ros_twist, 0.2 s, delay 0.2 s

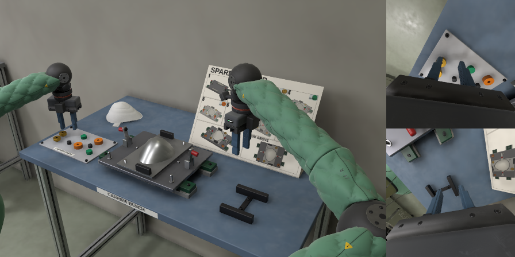R 856 -38 154, 0 0 -100, 99 -14 0, 39. L 784 666 44, 0 0 -100, 44 -90 0, 39. Base. Camera 12 -466 726, 72 51 -48, 57 -82 -1

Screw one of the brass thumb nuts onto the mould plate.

right_twist: {linear: {x: 0.000, y: 0.000, z: 0.000}, angular: {x: 0.00, y: 0.00, z: 0.00}}
right_gripper: {position: 0.039}
left_twist: {linear: {x: -0.050, y: 0.032, z: -0.015}, angular: {x: 0.00, y: 0.00, z: 0.00}}
left_gripper: {position: 0.039}
cmd_vel: {linear: {x: 0.000, y: 0.000}, angular: {z: 0.00}}
